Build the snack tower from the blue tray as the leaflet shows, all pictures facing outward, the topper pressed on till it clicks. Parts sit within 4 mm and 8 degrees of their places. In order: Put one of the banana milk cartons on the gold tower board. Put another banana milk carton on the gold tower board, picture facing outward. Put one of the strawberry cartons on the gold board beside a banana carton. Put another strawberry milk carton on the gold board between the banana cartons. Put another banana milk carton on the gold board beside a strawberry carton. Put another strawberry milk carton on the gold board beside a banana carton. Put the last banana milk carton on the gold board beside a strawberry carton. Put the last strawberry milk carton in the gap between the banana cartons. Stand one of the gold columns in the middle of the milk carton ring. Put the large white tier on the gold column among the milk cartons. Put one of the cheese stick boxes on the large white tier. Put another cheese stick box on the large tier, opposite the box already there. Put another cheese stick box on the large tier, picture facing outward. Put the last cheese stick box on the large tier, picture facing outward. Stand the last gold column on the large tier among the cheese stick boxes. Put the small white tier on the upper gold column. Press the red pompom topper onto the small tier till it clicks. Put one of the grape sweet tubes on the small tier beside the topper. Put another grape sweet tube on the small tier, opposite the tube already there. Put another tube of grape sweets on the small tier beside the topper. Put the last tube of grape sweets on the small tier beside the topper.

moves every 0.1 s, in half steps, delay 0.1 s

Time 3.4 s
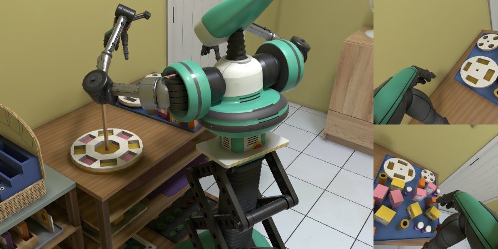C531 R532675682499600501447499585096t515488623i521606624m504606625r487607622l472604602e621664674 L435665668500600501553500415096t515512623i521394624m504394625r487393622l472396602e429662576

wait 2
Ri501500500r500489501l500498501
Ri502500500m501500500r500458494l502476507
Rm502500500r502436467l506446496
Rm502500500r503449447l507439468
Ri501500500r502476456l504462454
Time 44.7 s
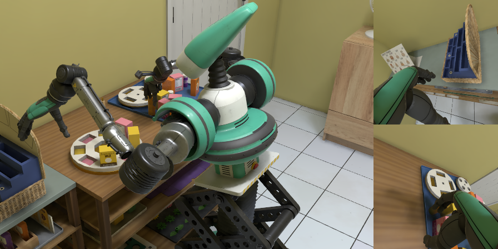C531 R468716661498600500460500592056t515511624i524582625m506583625r490540566l479539560e554678680 L400667511500600501600500497096t515512623i521394624m504394625r487393622l472396602e476655452

R562500574500536497500e556496504
R563500575500536497500e557494501
R562504571501534499500
R558508567501532499500
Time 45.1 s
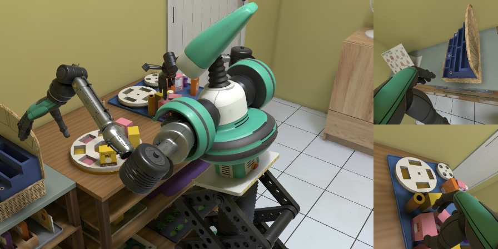C531 R481716676499600500485500599056t515511624i524582625m506583625r490540566l478539560e566677681 L400667511500600501600500497096t515512623i521394624m504394625r487393622l472396602e476655452

R548518556500526500500
R537528542500520500500
R522526526500514500500
R510514510
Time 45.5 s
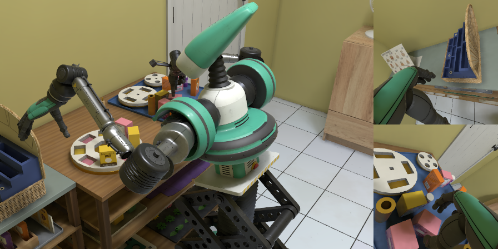C531 R491720688499600500504500600056t515511624i524582625m506583625r490540566l478539560e575678680 L400667511500600501600500497096t515512623i521394624m504394625r487393622l472396602e476655452

hold
hold
hold
R500516500
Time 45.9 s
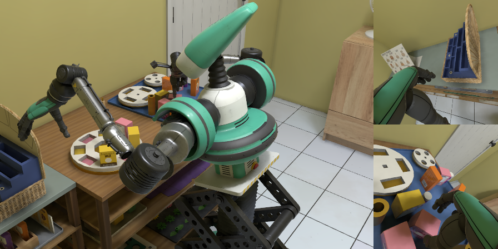C531 R492722689499600500507500600056t515511624i524582625m506583625r490540566l478539560e575678680 L400667511500600501600500497096t515512623i521394624m504394625r487393622l472396602e476655452

R500534500
R500540500
R499532501
R500520500
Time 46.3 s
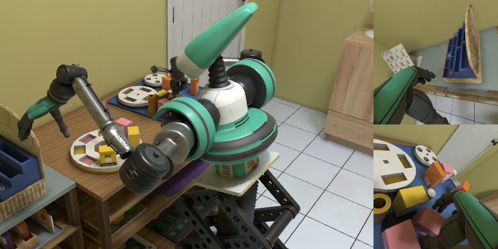C531 R492728689499600500507500600056t515511624i524582625m506583625r490540566l478539560e575680680 L400667511500600500600500497096t515512623i521394624m504394625r487393622l472396602e476655452

hold
hold
R500498500t500503500i500497500m500497500
Rt500509500i500492500m500492500
Rt500512500i500488500m500488500
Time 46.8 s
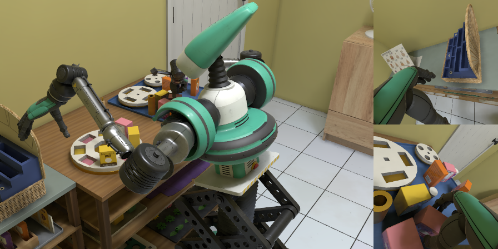C531 R492730689499600500507500600056t515511624i524582625m506582625r490540566l478539560e575681680 L400667511500600500600500497096t515512623i521394624m504394625r487393622l472396602e476655452

Rt500507500i500493500m500492500
Rt500504499i500498499m500499499r500500499l500500499
Rt501510498i499497499m500497498r500500497l501500497
Rt501516497i499493499m500494498
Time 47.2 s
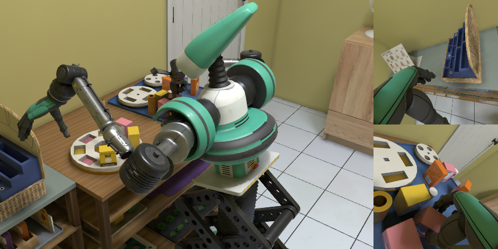C531 R492730689499600500507500600040t515519624i524574625m506575625r490540566l478539559e575681680 L400667511500600500600500497096t515512623i521394624m504394625r487393622l472396602e476655452

Ri499493499r500500497
R500494500t501516497i499490499m499491498r500500497l501500497
R500478500t501516497i499490498
R500456500r500500497
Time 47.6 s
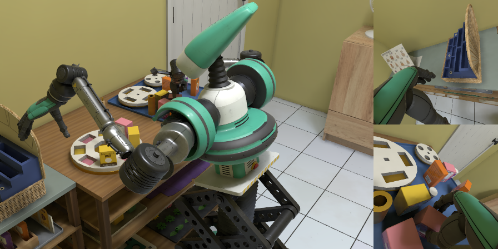C531 R492729689499600500507500600038t515521624i523574626m506574625r491540562l479539556e575681680 L400667511500600500600500497096t515512623i521394624m504394625r487393622l472396602e476655452

R500432500t501517496r500500497l500500498e497476503
R500414497e496470504
R499400496501498499500m500492498r499501497l500500498e490468504
R496394490501496499500
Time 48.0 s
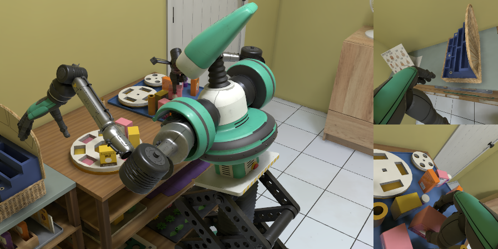C531 R492715689499600500507500600038t515520624i523573625m506573625r491540559l479539553e575677680 L400667511500600500600500497096t515512623i521394624m504394625r487393622l472396602e476655452

R487400471500492500500
R477418447501486501500r500501499l500501499e469460502
R467448424503478503500e470448501
R461470410503472503500e463442496
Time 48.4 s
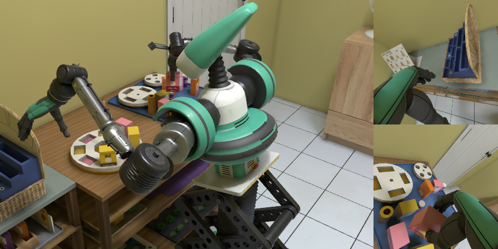C531 R489696682498600502499498600038t515520624i523573625m506573625r490541557l479540552e570670681 L400667511500600500600500497096t515512623i521394624m504394625r487393622l472396602e476655452

R459490401501470501500r500501499l500501499e459444495
R457494400503470503500e455440490
R459496401503470503500e452442487
R459496401501470504500r499502499l500501500e448456483
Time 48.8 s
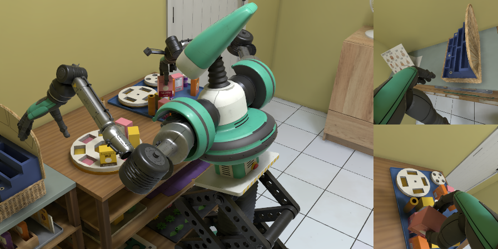C531 R481694662496600504478495597038t515520624i523573625m506573625r490542556l478541551e562658680 L400667511500600500600500497096t515512623i521394624m504394625r487393622l472396602e476655452

R459498401501470504500e438472484
R459500401501470504500e433482481
R457496403501470504500e431486480
R457498403501470504500e430488476
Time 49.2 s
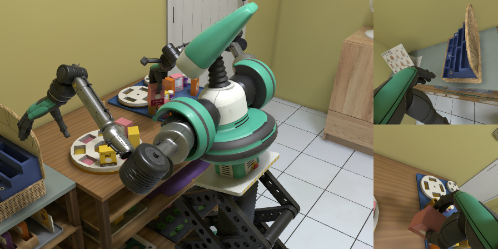C531 R472694641493600505458493591038t515520624i523573625m506573625r489543556l478542551e550651676 L400667511500600500600500497096t515512623i521394624m504394625r487393622l472396602e476655452

R456496401501470504500e429484468
R459498401501470504500e433484467
R459496401500470506500e436488464
R459496401500470506500e435490457
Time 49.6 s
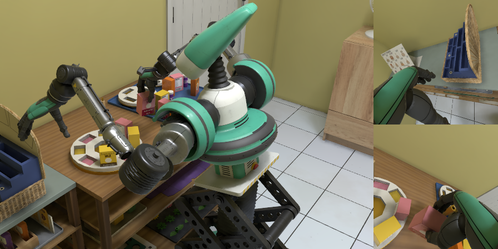C531 R463694621490599504440490580038t515520624i523573625m506573625r489543556l478542551e535648670 L400667511500600500600500497096t515512623i521394624m504394625r487393622l472396602e476655452

R459498401500470506500e436496456
R457500403500470506500e439498453
R457506406498472504500e443502455
R463518411498472504500e447506456
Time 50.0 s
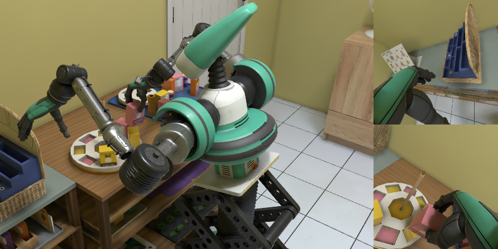C531 R454694600486599502425488565038t515520624i523573625m506573625r489543556l478542551e521647660 L400667511500600500600500497096t515512623i521394624m504394625r487393622l472396602e476655452

R475552436498480504500e460518466
R485586464498488504500e468546486
R493596487e475560497
R497588497e483548500
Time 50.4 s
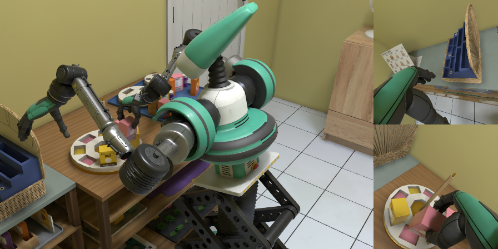C531 R450704589484599500418487556038t515520624i523573625m506573625r489543556l478542551e512651653 L400667510500600501600500497096t515512623i521394624m504394625r487393622l472396602e476655452

R500566500
R503546500
R503524500
hold
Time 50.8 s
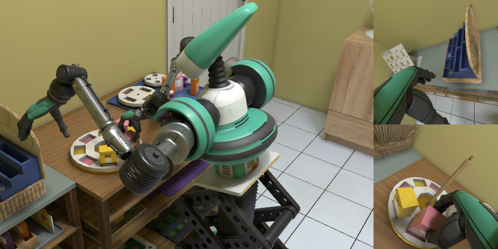C531 R449720588484599500418487555038t515520624i523573625m506573625r489543556l478542551e509659653 L400667511500600501600500497096t515512623i521394624m504394625r487393622l472396602e476655452

hold
hold
R500504500
R500510500
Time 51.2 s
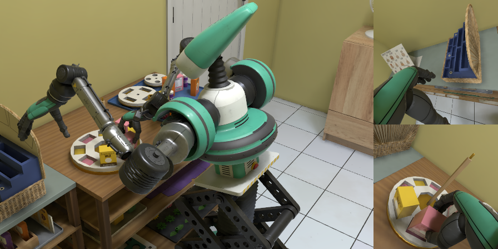C531 R449720588484599500418487555038t515520624i523573625m506573625r489543556l478542551e509659653 L400667511500600500600500497096t515512623i521394624m504394625r487393622l472396602e476655452

R500512500
R501510501
R507506502
R510502502501500499500
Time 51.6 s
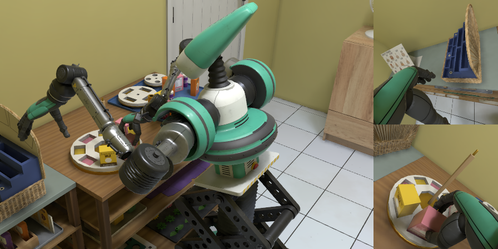C531 R449723588484599500418487555038t515520624i523573625m506573625r489543556l478542551e509660653 L400667511500600500600500497096t515512623i521394624m504394625r487393622l472396602e476655452

R499504501502500487500
R483508500501500477500
R479512498501500477500
R483514497500500483500
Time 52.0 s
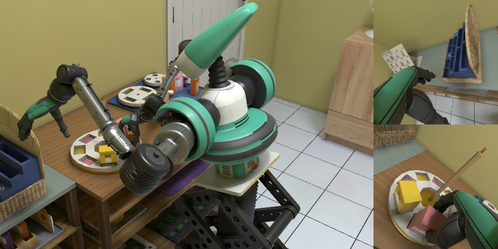C531 R448725589494600500417495556038t515520624i523573625m506573625r489543556l478542551e508661652 L400667511500600500600500497096t515512623i521394624m504394625r487393622l472396602e476655452

R492512500
R497508500500500497500
hold
hold
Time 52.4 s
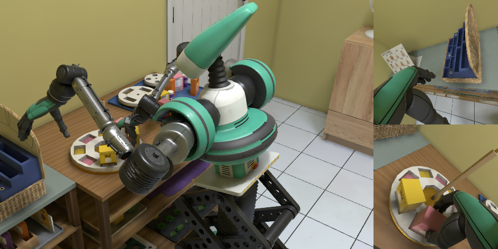C531 R447727589500600501417499556038t515520624i523573625m506573625r489543556l478542551e506663650 L400667511500600500600500497096t515512623i521394624m504394625r487393622l472396602e476655452

hold
R500500500t500509498i500496499m500496499
Rt501500500i500499500m500499500
Rt500499500i500501500m500501500
Rt500499500i500502500m500502500
Rt500498500i500502500m500502500
Rt500498500i500503500m500503500
Rt500496500i500504500m500504500r500498504l501498502
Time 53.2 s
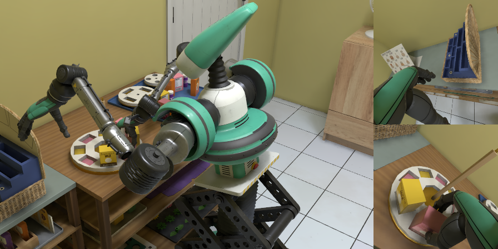C531 R447727589499600501417499556043t514517624i524576625m506576625r489543556l478542551e506663650 L400667511500600500600500497096t515512623i521394624m504394625r487393622l472396602e476655452

Rm500503500r500499503l500499503
Rr500498507l501498506
Rt501499500r500500504l500499503
R501484501t501496500i500504500m500504500r500500504
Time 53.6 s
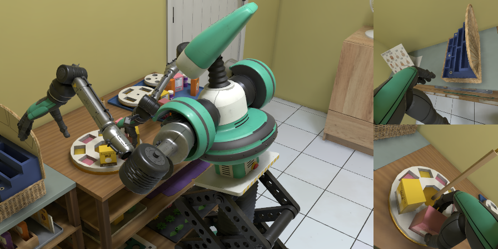C531 R447727589499600501417499556050t514514624i524579625m506579625r490542560l478540554e506663650 L400667511500600500600500497096t515512623i521394624m504394625r487393622l472396602e476655452

R504460504r500500502l500500502e508476506
R515446522497504497500r500500502e521470519
R531448545496510496500r500500502e537476539
R548462568496516493500l501500502e551486554
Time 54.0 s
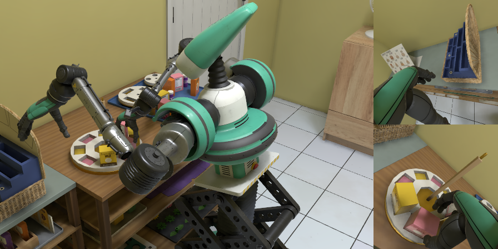C531 R449720591500600500418501557057t515511624i524583625m506583625r490541564l478540558e508659651 L400667510500600501600500497096t515512623i521394624m504394625r487393622l472396602e476655452

R559480582495518491500r500499501e565492563
R563492589495518491500e576502568
R563498592493518493500r500499501e586502565
R565498592493518493500
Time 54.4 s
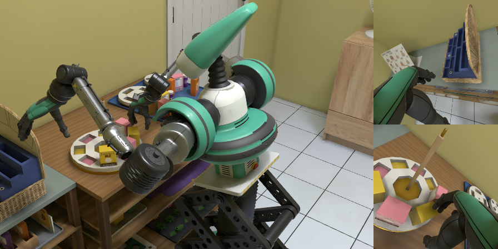C531 R460716608504600495426507567057t515510624i524583625m506583625r490541565l479539559e521658664 L400667511500600501600500497096t515512623i521394624m504394625r487393622l472396602e476655452

R565496592495516491500
R567500591495514491500
R563498592496514493500
R563498592496514496500e614512530
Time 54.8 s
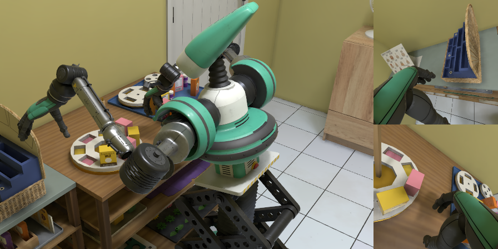C531 R474715627508599490434513574057t515510624i524583625m506583625r490540566l479539559e541660676 L400667511500600501600500497096t515512623i521394624m504394625r487393622l472396602e477655452

R564496591496512496500e618512520
R567496591496510496500e621514509
R565496592496508496500e619514497
R564498591497508497500
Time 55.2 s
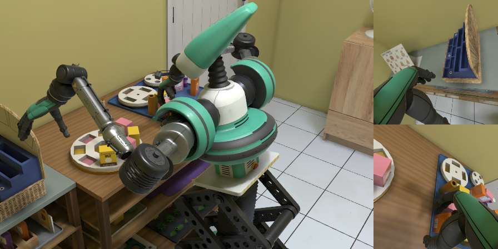C531 R487714646510599486441517579057t515510624i524583625m506583625r490540566l479539559e566663680 L400667511500600501600500497096t515512623i521394624m504394625r487393622l472396602e476655452

R564498591499508496500
R563502587
R557512581499504499500
R549520566
